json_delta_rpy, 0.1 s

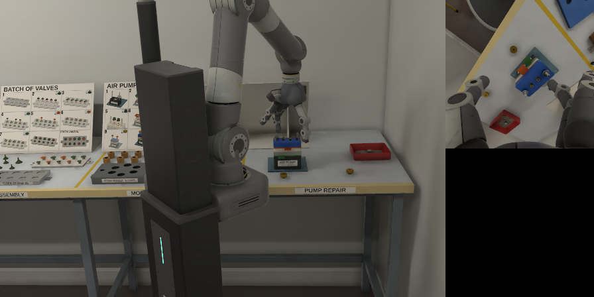R 445 157 957, 0 2 -100, 2 100 2, 121, tips 0 -75 176, 30 122 160, 0 69 178, -30 124 157. Base. Camera -698 -1167 1521, 51 79 -33, 83 -56 -5

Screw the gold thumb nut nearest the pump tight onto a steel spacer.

{"arm": {"position": {"x": -8.7, "y": -2.6, "z": -4.8}, "rotation": {"roll": -0.2, "pitch": 0.1, "yaw": 8.0}, "grip": 0.69, "thumb": {"thumb_x": 0.0, "thumb_y": 3.1, "thumb_z": 0.2}, "middle": {"middle_x": 0.0, "middle_y": -2.6, "middle_z": 0.2}}}
